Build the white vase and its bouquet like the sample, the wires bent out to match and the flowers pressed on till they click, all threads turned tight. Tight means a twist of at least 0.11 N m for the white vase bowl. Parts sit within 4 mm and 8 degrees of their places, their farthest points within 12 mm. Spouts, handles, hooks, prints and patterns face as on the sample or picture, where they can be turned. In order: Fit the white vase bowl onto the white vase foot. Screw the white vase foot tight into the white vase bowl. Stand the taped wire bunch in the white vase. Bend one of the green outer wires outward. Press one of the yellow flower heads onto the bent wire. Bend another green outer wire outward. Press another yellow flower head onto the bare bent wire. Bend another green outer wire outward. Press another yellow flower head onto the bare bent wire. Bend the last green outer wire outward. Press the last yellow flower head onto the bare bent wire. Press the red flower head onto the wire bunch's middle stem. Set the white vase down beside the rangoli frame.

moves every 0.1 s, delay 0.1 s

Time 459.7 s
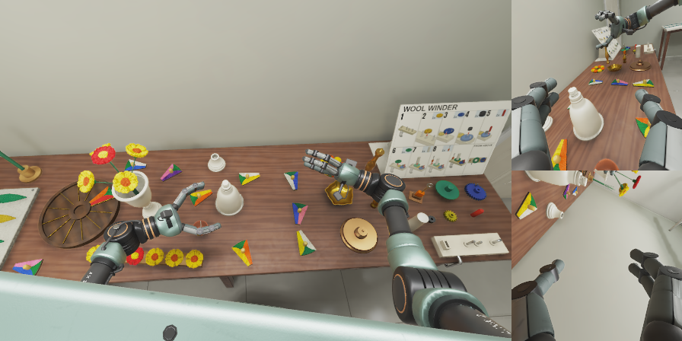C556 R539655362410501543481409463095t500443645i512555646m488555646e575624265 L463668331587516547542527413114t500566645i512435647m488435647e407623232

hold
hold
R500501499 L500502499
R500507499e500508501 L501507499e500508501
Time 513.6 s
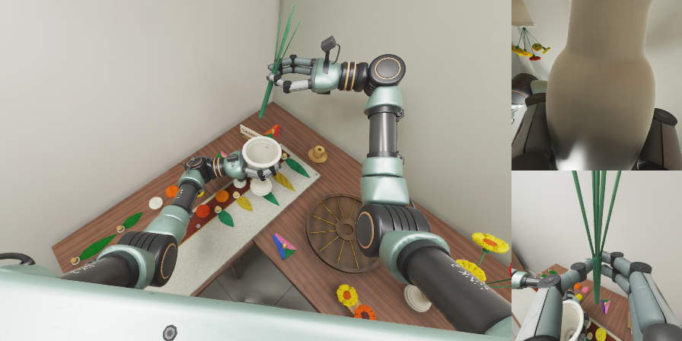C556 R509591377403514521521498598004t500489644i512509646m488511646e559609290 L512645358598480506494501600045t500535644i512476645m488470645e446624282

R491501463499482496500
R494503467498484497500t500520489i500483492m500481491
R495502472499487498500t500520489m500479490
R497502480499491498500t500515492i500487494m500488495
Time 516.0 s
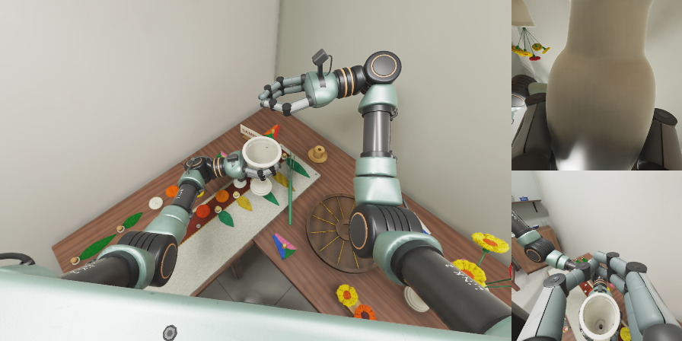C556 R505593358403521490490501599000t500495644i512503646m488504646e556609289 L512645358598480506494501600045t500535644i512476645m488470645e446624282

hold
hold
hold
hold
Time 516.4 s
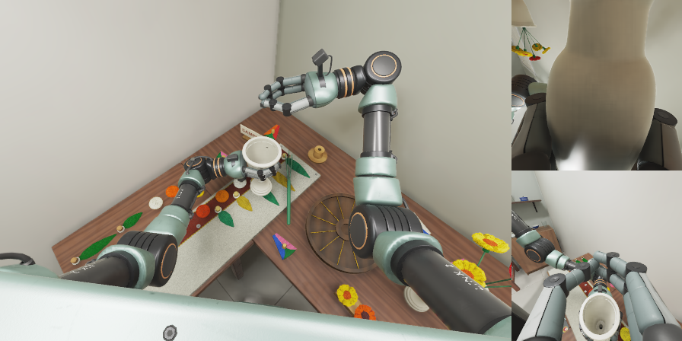C556 R505593358403521490490501599000t500495644i512503646m488504646e556609289 L512645358598480506494501600045t500535644i512476645m488470645e446624282

hold
hold
hold
Ri500499500
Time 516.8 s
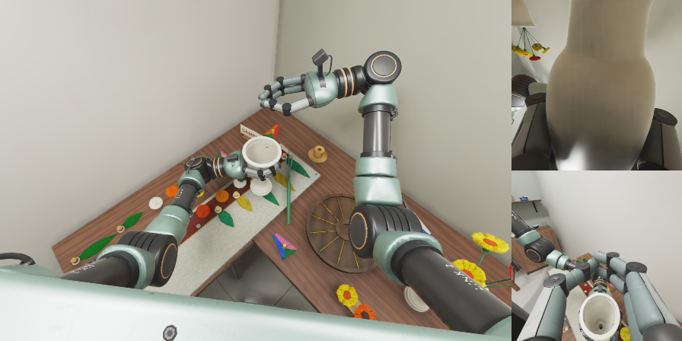C556 R505593358403521490490501599000t500495644i512503646m488504646e556609289 L512645358598480506494501600045t500535644i512476645m488470645e446624282

hold
Rt500501501 B500500506
B499500520
B499501538
B499501552
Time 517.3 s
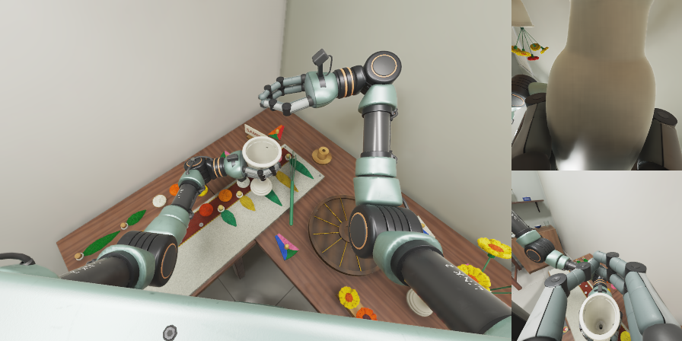C556 R504593358403520490490501599000t500496644i512503646m488504646e556609288 L512645358598480506494501600045t500535644i512476645m488470645e446624283

Rm500498500 B499501559
B498501561
B498501555
B499500539
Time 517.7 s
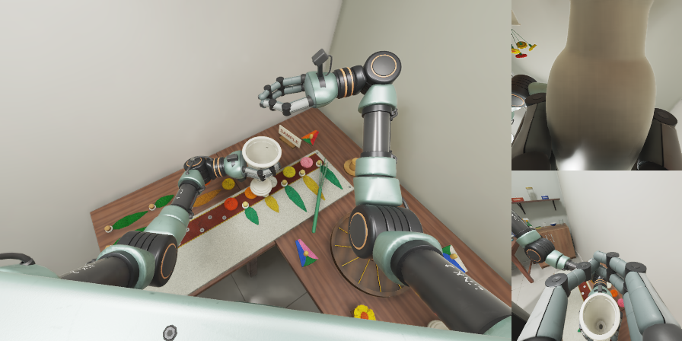C556 R505593358403521490490501599000t500496645i512504646m488504647e557609288 L513645358598480506494502600045t500535644i512476645m488470645e447624283

B500500522
hold
hold
hold
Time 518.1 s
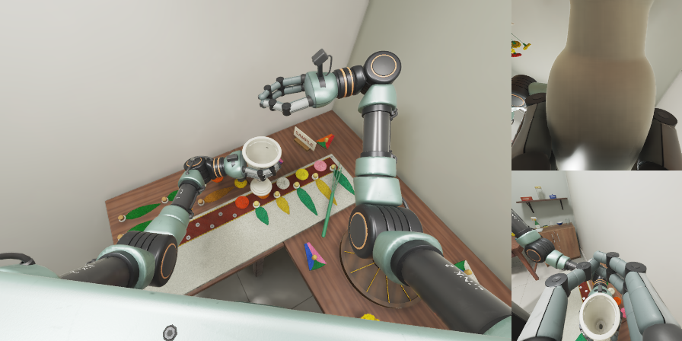C556 R505593358403521490490501599000t500496645i512504646m488504647e556609290 L513645358598480506494501600045t500535644i512476645m488470645e446624282

hold
hold
hold
Rt500500499
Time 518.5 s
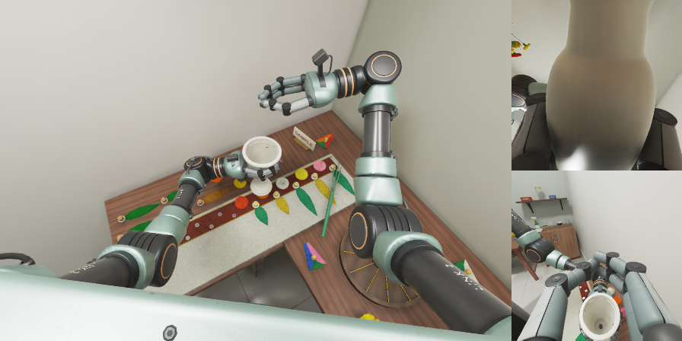C556 R505593358403521490490501599000t500496645i512504646m488504647e556609289 L513645358598480506494501600045t500535644i512476645m488470645e446624282

hold
hold
Rt500501500m500498499
R500500499499501499500t500499500i500501500m500500499
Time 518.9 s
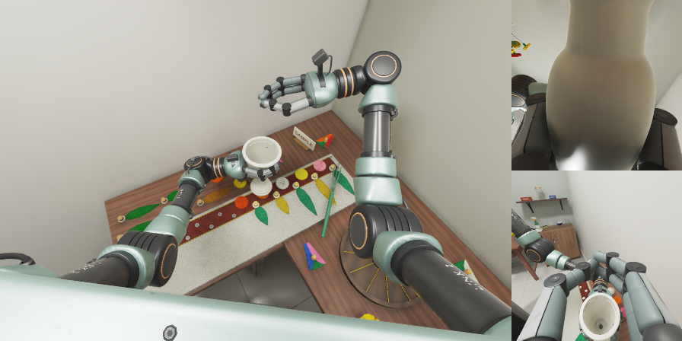C556 R505593358403521490490501599000t500495644i512503646m488503647e556609289 L512645358598480506494501600045t500535644i512476645m488470645e446624282

R501503500498502498500t500492501i500508501m500508500
R503508502496504496500t500483501i500517501m500517500
R506514505493506494500t500480501i500520500m500520500
R508520508489509491500t500486501i500515500
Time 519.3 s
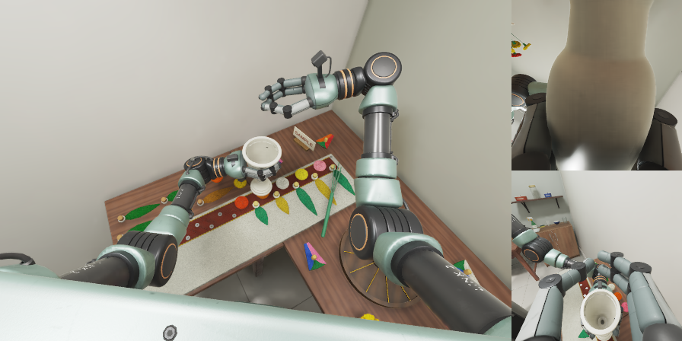C556 R506595359403524493494506600010t500485645i512513647m488512646e556609289 L513645358598480506494501600045t500535644i512476645m488470645e446624282

R510527510486512488500m500508500
R512530511485513487500t500498500i500503500
R515533511484515486500
R516533509484516486500
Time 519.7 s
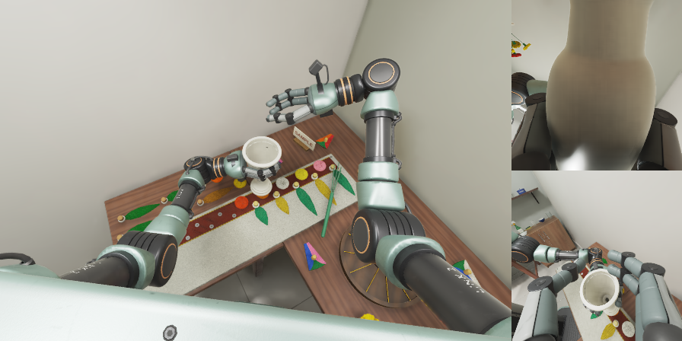C556 R510608365408540503514526596031t500475646i512524647m488523646e557610288 L512645358598480506494501600045t500535644i512476645m488470645e446624282

R518533508484516487500
R519534506484516487500
R521535505484517486500
R522534503485518487500
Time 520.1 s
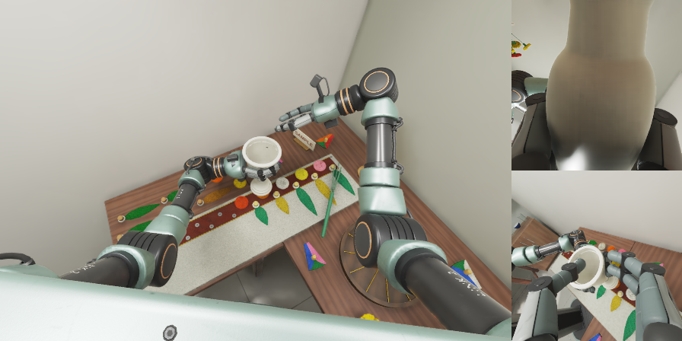C556 R518624368420559511542542581031t500475645i512524647m488523646e558612286 L512645358598480506494501600045t500535644i512476645m488470645e446624282

R523533501485518487500
R524533499486518487500
R525533497486518487500
R526534495486518487500
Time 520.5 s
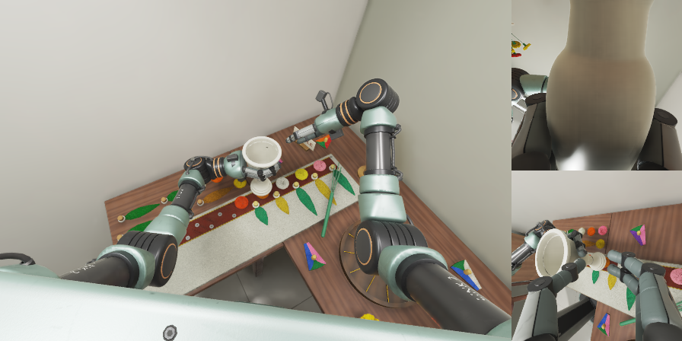C556 R529639369436576516569546556031t500475645i512524647m488523646e559614284 L512645358598480506494501600045t500535644i512476645m488470645e446624282

R527533493486519487500
R528533491487519486500
R529532489488519486500
R528531487488519486500
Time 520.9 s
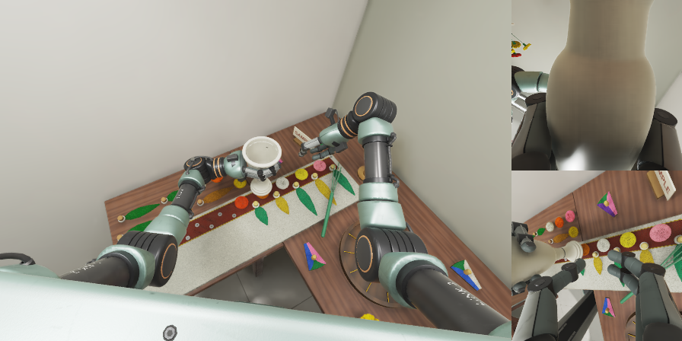C556 R541654367457589514588539525031t500475645i512524647m488523646e559616281 L512645358598480506494501600045t500535644i512476645m488470645e446624282

R529531485488520486500 Lm500524493
R529529483489519486500
R530529480490519485500
R527528481491518485500
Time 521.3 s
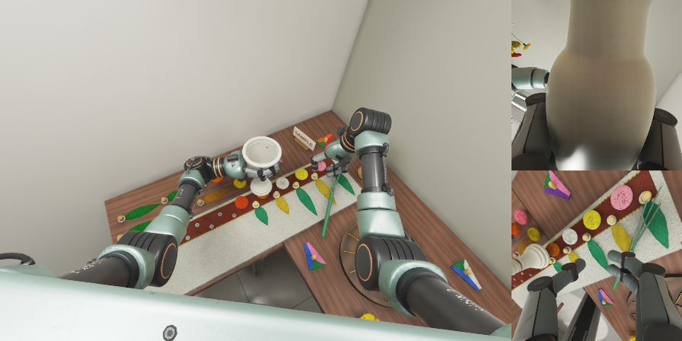C556 R554667360479597507597522493031t500475645i512524647m488523646e559619278 L512645358598480506494501600045t500535644i512476645m488470645e446624282

R524531482492516487500
R519531485494512490500
R514529489496508493500
R508523493498505495500
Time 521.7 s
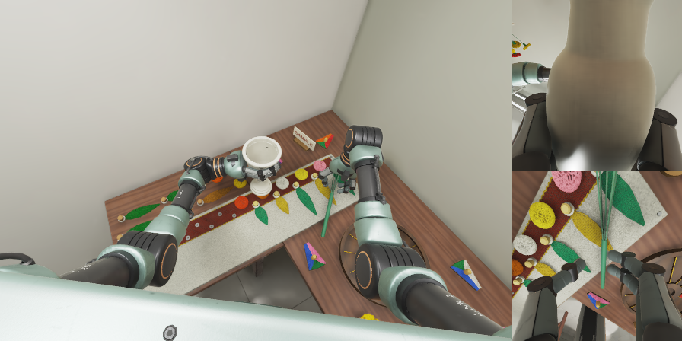C556 R564681354496600499596503471031t500475645i512524647m488523646e559620275 L512645358598480506494501600045t500535644i512476645m488470645e446624282

R504517495
R500510497
R500503499500500500500
hold
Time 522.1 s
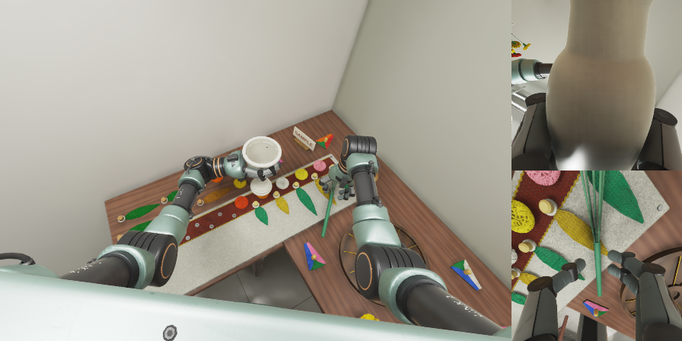C556 R566688352499600498595500468031t500475645i512524647m488523646e559621274 L512645358598480506494501600045t500535644i512476645m488470645e446624282

hold
hold
R500503499
R501508500
R502515502499500500500
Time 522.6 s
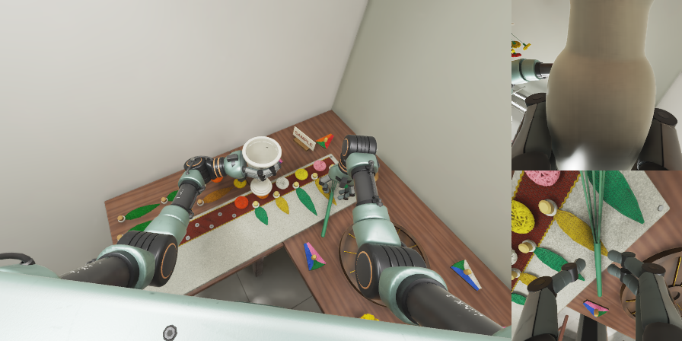C556 R566688352499600497595500468031t500475645i512524647m488523646e559620275 L512645358598480506494501600045t500535644i512476645m488470645e446624282

R502519502
R502518502
R501514501
R500508500
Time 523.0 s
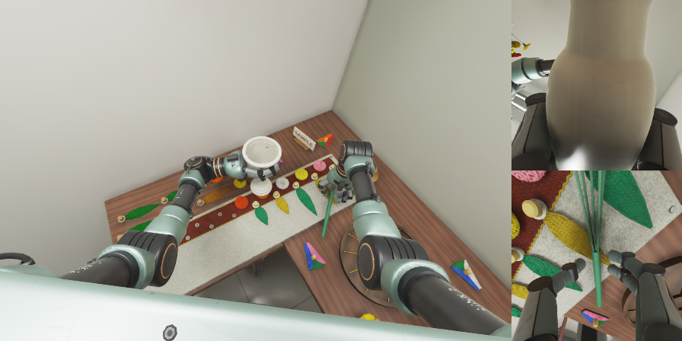C556 R567696353499600496595500468031t500475645i512524647m488523646e560618278 L512645358598480506494501600045t500535644i512476645m488470645e446624282

R500504498
R500501498
hold
hold
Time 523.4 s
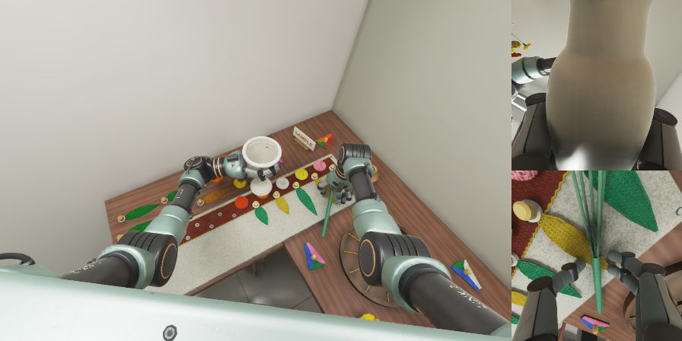C556 R567698354499600497595500468031t500475645i512524647m488523646e561617279 L513645358598480506494501600045t500535644i512476645m488470645e446624282

R499500498t500504500i500496500m500497500
R499500497i500495500m500496500
R499501496t500504500m500499500
Rt500499500i500495500m500501500
Ri500495500
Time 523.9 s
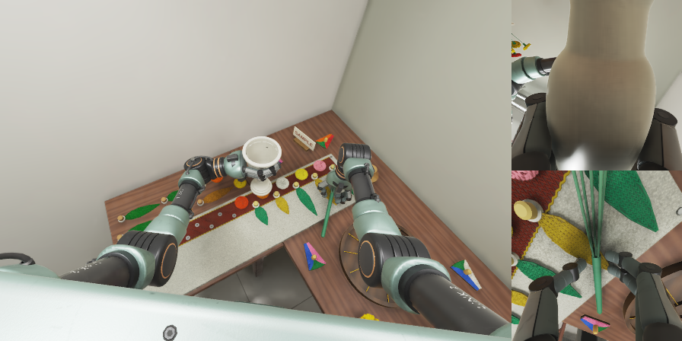C556 R567698354499600497595500468028t500476646i512520647m488524647e561618279 L513645358598480506494501600045t500535644i512476645m488470645e446624282

Rt500499500i500495500
Ri500495500
Ri500495500
Ri500495500
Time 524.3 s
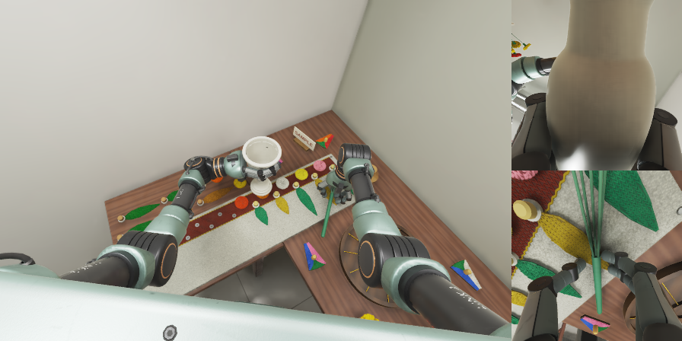C556 R567698354499600497595500468026t500476645i512514647m488524646e561618279 L512645358598480506494501600045t500535644i512476645m488470645e446624282

Ri500495500
R499500497t500506498i500496498m500496499
R499498497
R499492497i500496498
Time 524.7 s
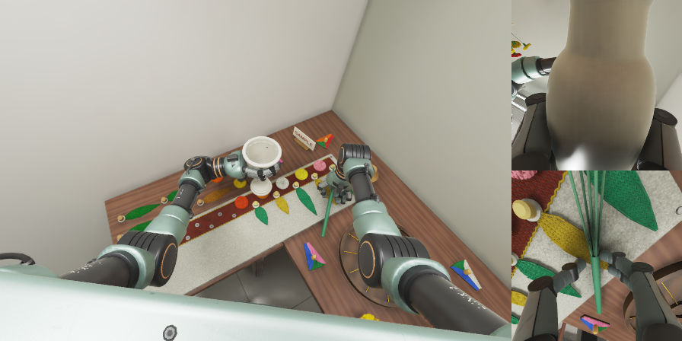C556 R567698354499600497595500468023t500477645i512512647m488523646e561618279 L512645358598480506494501600045t500535644i512476645m488470645e446624282

R499484498t500505499m500496499
R499478499t500504499m500496499
R500478499t500504500i500497499m500497500
R500482499t500499502i500499501m500500501
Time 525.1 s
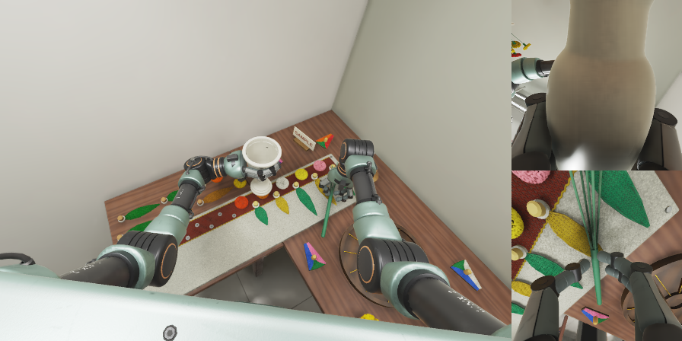C556 R567692353499600497595500468015t500482644i512508645m488520645e560619277 L512645358598480506494501600045t500535644i512476645m488470645e446624282

R500487498t500501502i500498501m500498501
R500492499t500502501i500498501m500497501
Rt500504500i500496500
Rt500505500i500497500m500496500
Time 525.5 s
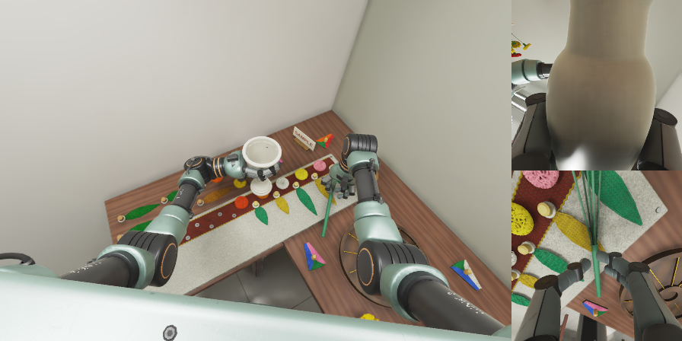C556 R567687353499600497595500468011t500484645i512506646m488518646e560620276 L512645358598480506494501600045t500535644i512476645m488470645e446624282

Rt500504500m500495500
Rt500504500m500495500
Rt500505500m500495500
Rt500497500i500510500m500501500
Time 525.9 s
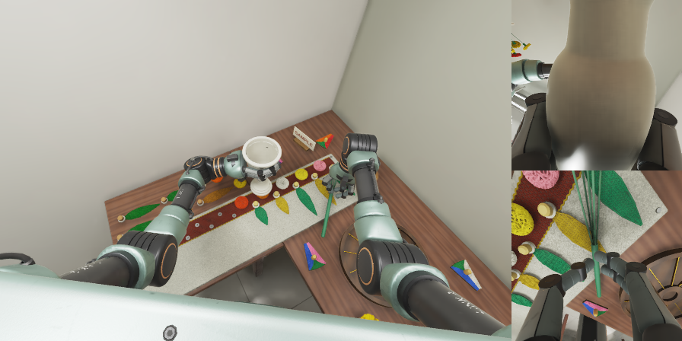C556 R567687353499600496595500468002t500489645i512504646m488513647e560620276 L512645358598480506494501600045t500535644i512476645m488470645e446624282

R499500496t500489500i500516500m500509500
R498501493m500509500
R496503488
R494504484501499500500
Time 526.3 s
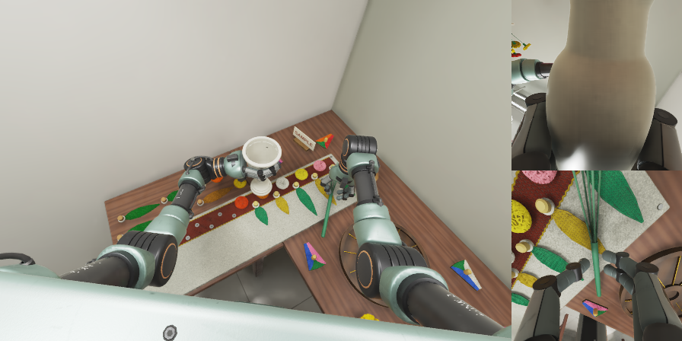C556 R566688352499600496595500468021t500480645i512517646m488519646e560620275 L512645358598480506494501600045t500535644i512476645m488470645e446624282

R493506481
R493507481501499500500
R494509483
R495511486
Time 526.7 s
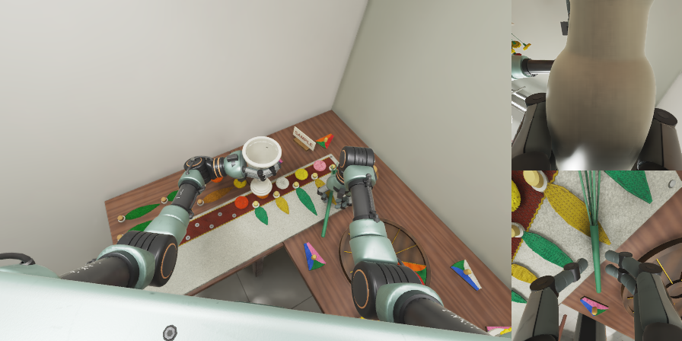C556 R563691344499600498595500469024t500478645i512520646m488520647e557624268 L512645358598480506494501600045t500535644i512476645m488470645e446624282

R497513491
R499514496
R500513498500499500500
R500510499
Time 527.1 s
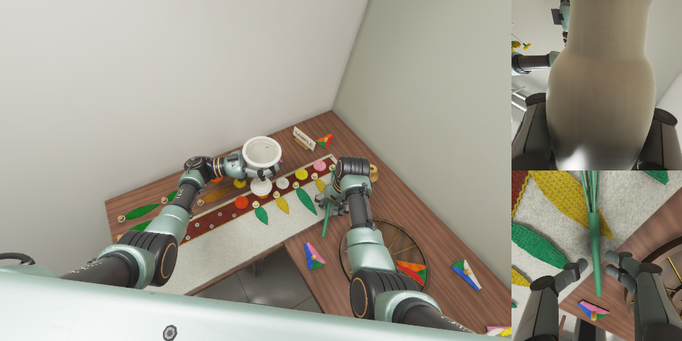C556 R562697341499600497595500469024t500478645i512520646m488520647e556626264 L513645358598480506494501600045t500535644i512476645m488470645e446624282

R500506499
R500503499
hold
Ri500501501
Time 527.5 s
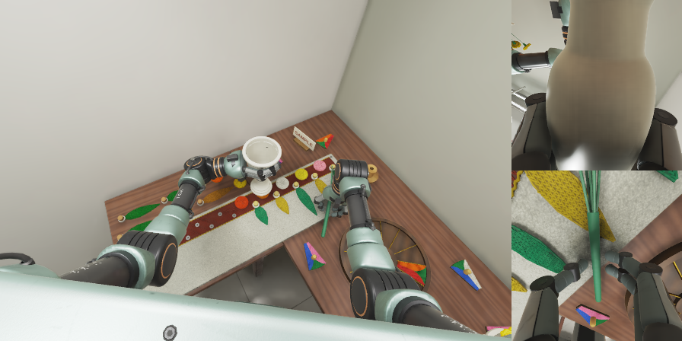C556 R563700342499600498595500470024t500478645i512520646m488520647e557626265 L513645358598480506494501600045t500535644i512476645m488470645e446624283

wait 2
R500500499t500504500i500496500m500495500
R500499499
R500498499t500504500
Rt500504500i500496500m500495500
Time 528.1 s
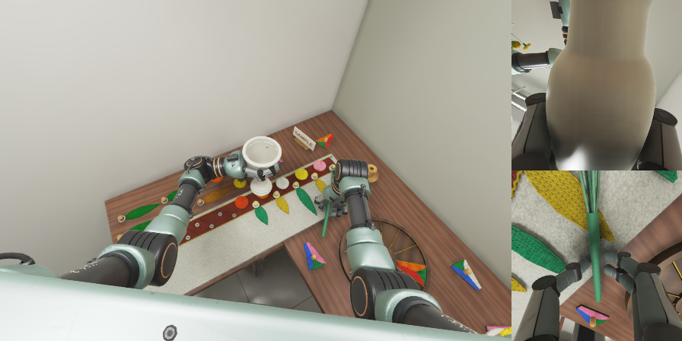C556 R563699342499600498595500470018t500481645i512517646m488517647e556626265 L513645358598480506494501600045t500535644i512476645m488470645e446624283

Rt500504500i500496500m500495500
Rt500504500m500495500
Rt500504500i500496500m500495500
Rt500499500i500496500m500499500
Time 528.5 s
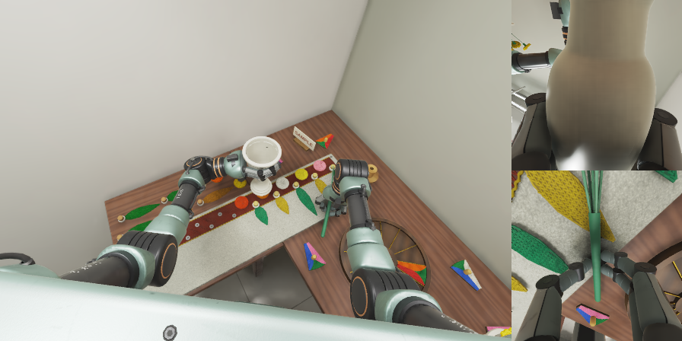C556 R562699341499600498595500470011t500485645i512514646m488512647e556626265 L513645358598480506494501600045t500535644i512476645m488470645e446624282

Rt500501500i500501500m500499499
Rt500507497i500496498m500494497
Rt500514494i500493497m500490496
Rt500518492i500488495m500486495
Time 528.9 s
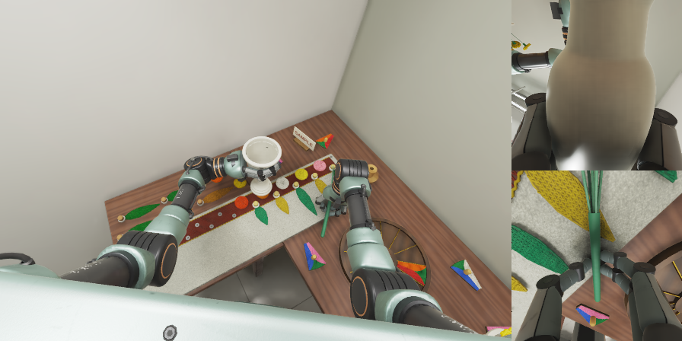C556 R562699341499600498595500470009t500486645i512513646m488511646e556626265 L512645358598480506494501600045t500535644i512476645m488470645e446624282

hold
Rt500515493i500488495m500486494
hold
hold
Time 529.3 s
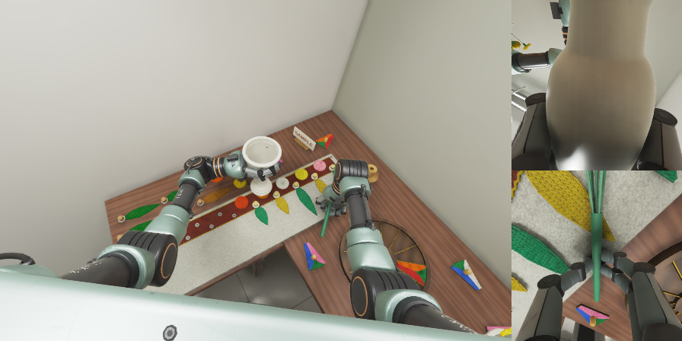C556 R562699341499600498595500470007t500488645i512512646m488511647e556626265 L512645358598480506494501600045t500535644i512476645m488470645e446624282

R500497499
R500494498
R499491496
R499490493500499500500
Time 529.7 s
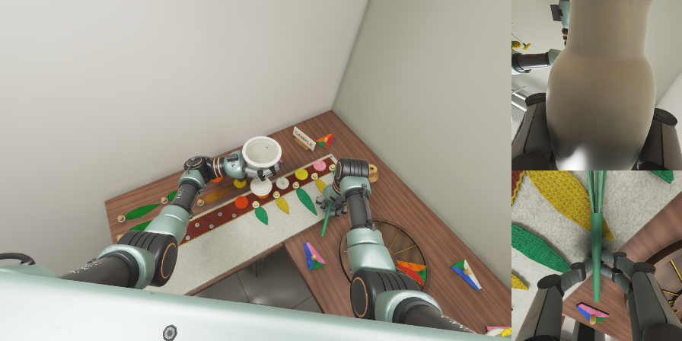C556 R563698341499600498595500470007t500487645i512512646m488511647e556626264 L512645358598480506494501600045t500535644i512476645m488470645e446624282

R498492485499497500500
R498496478499495500500
R498499473499494500500
R498500470499494500500
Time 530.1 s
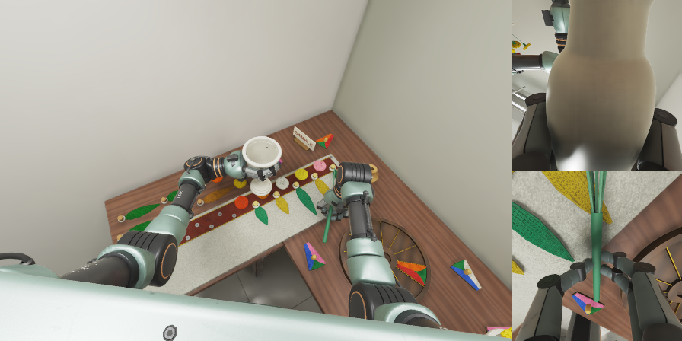C556 R562696335499600497597500475007t500487645i512512646m488511647e555628259 L512645358598480506494501600045t500535644i512476645m488470645e446624282

R497501468499493500500
R497501469499493500500
R498501472498494500500
R498502475498495501500
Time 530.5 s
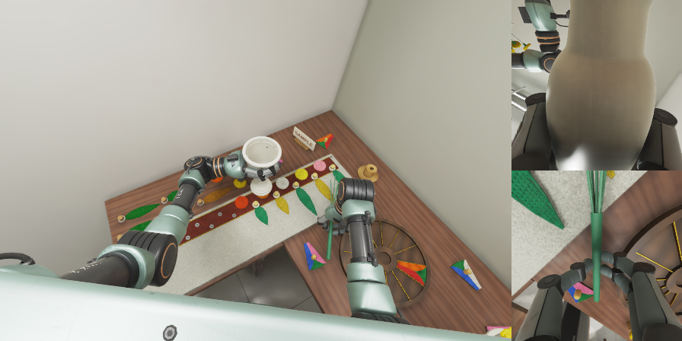C556 R561696322500600495599500484007t500487645i512512646m488511647e553631247 L513645358598480506494501600045t500535644i512476645m488470645e446624282

R499505482499496501500
R500506489
R500505495500499500500
R500503498
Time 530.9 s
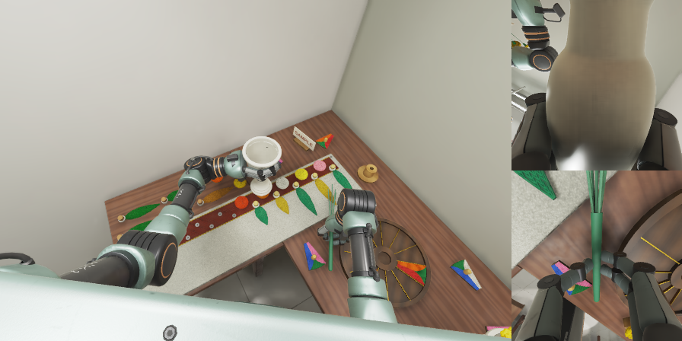C556 R560698315499600494599500489007t500487645i512512646m488511647e552632241 L512645358598480506494501600045t500535644i512476645m488470645e446624283

hold
hold
hold
R500501499
R501502499
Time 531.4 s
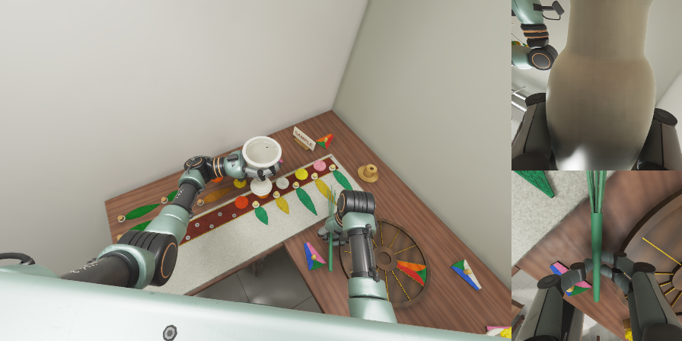C556 R560699315499600494599500489007t500487645i512512646m488511647e553632240 L513645358598480506494501600045t500535644i512476645m488470645e446624283

R501503499
R501503499
hold
hold
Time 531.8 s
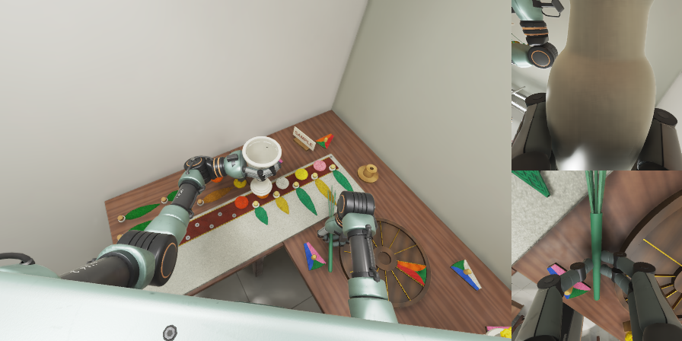C556 R561701315499600494599500489007t500487645i512512646m488511647e553632240 L513645358598480506494501600045t500535644i512476645m488470645e446624282

hold
Rt500507497i500494498m500493497
Rt500499500i500499500m500499500
Rt500499500i500502500m500502500
Rt500498500i500503500m500503500
Rt500497500i500504500m500504500
R500499499t500493500i500507500m500509500
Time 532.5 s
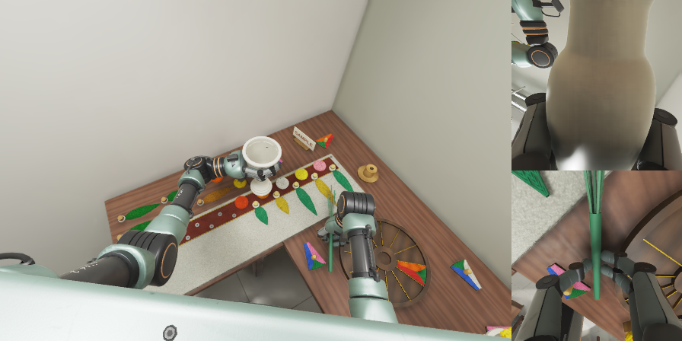C556 R561701315499600494599500489011t500485645i512514646m488513647e553632240 L513645358598480506494501600045t500535644i512476645m488470645e446624283

hold
hold
Rt500498500
hold
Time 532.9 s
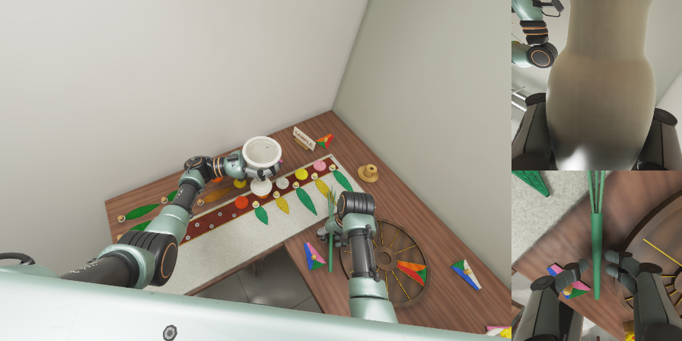C556 R561701315499600494599500489024t500479645i512520646m488521647e553632240 L513645358598480506494501600045t500535644i512476645m488470645e446624283

Rt500499500
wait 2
R500498500
R501496502
R501493506
R501492510500501500500
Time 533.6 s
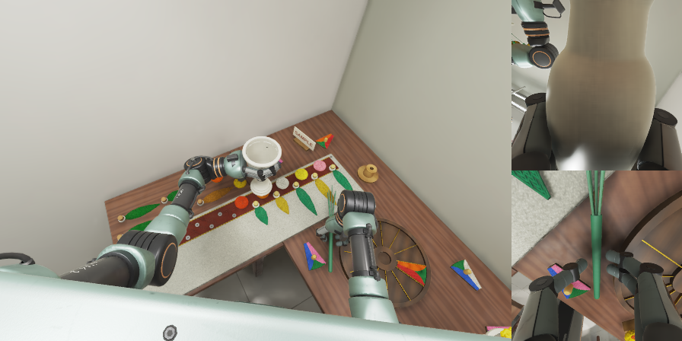C556 R561700316499600494599500489027t500477645i512521646m488522647e553632241 L513645358598480506494501600045t500535644i512476645m488470645e446624283

R502494513500502500500
R503496516500502499500
R503497517500503499500
R502497515500503500500
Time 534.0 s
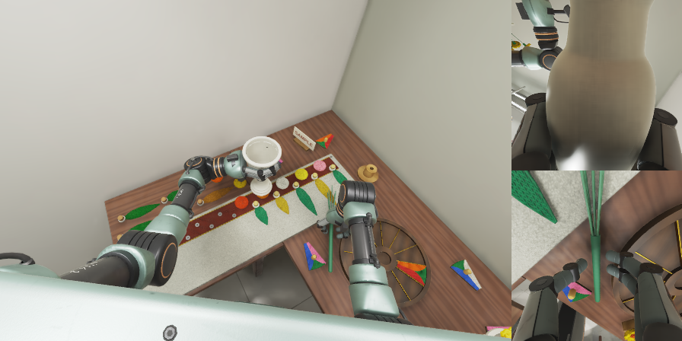C556 R562698323500600493599500487027t500477645i512521646m488522647e554631246 L513645358598480506494501600045t500535644i512476645m488470645e446624283

R502498510
R501499505500501500500
hold
hold
